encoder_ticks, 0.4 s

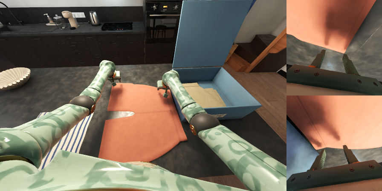R joints 51 -9 -26 46 30 -78 34, 643 -45 47, 46 11 -88, -24 97 0, 56. L joints 51 12 -9 48 33 -84 39, 658 338 53, 41 11 -90, -26 97 0, 56. Torso joints 456. Base. Head 10 50. Camera 108 13 579, 63 11 -77, 17 -99 0
2627,1949,1752,2572,2390,1162,2436,56,2624,2184,1943,2595,2424,1094,2488,56,456,0,0,2048,2160,2616

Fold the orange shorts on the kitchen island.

2643,1942,1737,2485,2373,1249,2407,56,2637,2180,1924,2516,2403,1177,2461,56,456,0,0,2048,2160,2616
